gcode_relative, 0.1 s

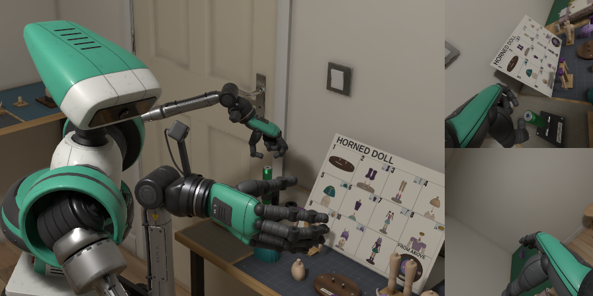R 453 -441 543, 97 24 -3, 24 -97 -5, 96, tips 15 -12 123, 21 106 124, 4 106 125, -13 107 122, -28 104 102. L 484 450 193, 6 1 -100, -100 7 -6, 16, tips 17 -26 108, 17 -69 110, 7 -44 75, -10 -40 66, -21 -39 60. Base. Camera 319 -1278 1003, 2 91 -41, 100 -2 0

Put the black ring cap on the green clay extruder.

T2 G91 G1 X0.0 Y0.0 Z0.0 A0.0 B0.0 C0.0 S53.9
T2 M100 (thumb) 0.0 13.1 4.5
T2 M100 (index) 0.9 -13.2 3.4
T2 M100 (middle) -0.1 -20.9 19.2
